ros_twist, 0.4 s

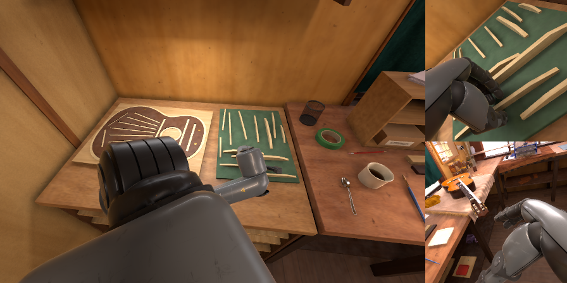R 416 -427 1244, 47 60 -65, 77 -64 -3, 96, tips 17 -13 122, 29 106 123, 6 107 125, -18 107 121. L 391 357 886, 3 4 -100, -56 -83 -5, 21, tips 17 -28 123, 25 -66 125, 6 -65 125, -13 -40 67. Base. Head 62 48. Camera 85 69 1478, 31 59 -75, 89 -46 0

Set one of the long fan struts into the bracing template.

right_twist: {linear: {x: 0.000, y: 0.000, z: 0.000}, angular: {x: 0.00, y: 0.00, z: 0.00}}
right_gripper: {position: 0.096}
right_thumb: {thumb_x: 0.000, thumb_y: 0.000, thumb_z: 0.000}
right_index: {index_x: 0.000, index_y: 0.000, index_z: 0.000}
right_middle: {middle_x: 0.000, middle_y: 0.000, middle_z: 0.000}
right_ring: {ring_x: 0.000, ring_y: 0.000, ring_z: 0.000}
left_twist: {linear: {x: 0.000, y: -0.002, z: 0.013}, angular: {x: 0.00, y: 0.00, z: 0.00}}
left_gripper: {position: 0.022}
left_thumb: {thumb_x: 0.000, thumb_y: 0.000, thumb_z: 0.000}
left_index: {index_x: 0.000, index_y: 0.000, index_z: 0.000}
left_middle: {middle_x: 0.000, middle_y: 0.000, middle_z: 0.000}
left_ring: {ring_x: 0.000, ring_y: 0.000, ring_z: 0.000}
cmd_vel: {linear: {x: 0.000, y: 0.000}, angular: {z: 0.000}}
head: {pan: 0.00, tilt: 0.00}
